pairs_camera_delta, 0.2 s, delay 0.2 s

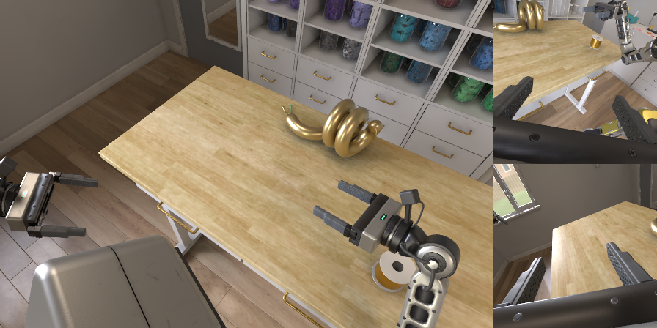R 180 73 649, -72 -41 55, 69 -51 52, 85. L -335 88 644, 94 14 31, 10 76 -64, 110. Camera 780, -2 -62 -79

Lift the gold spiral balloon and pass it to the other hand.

R: position x=+53 y=-48 z=+56 rotation rx=-7.1 ry=+3.2 rz=+5.1 | L: position x=+0 y=+0 z=+0
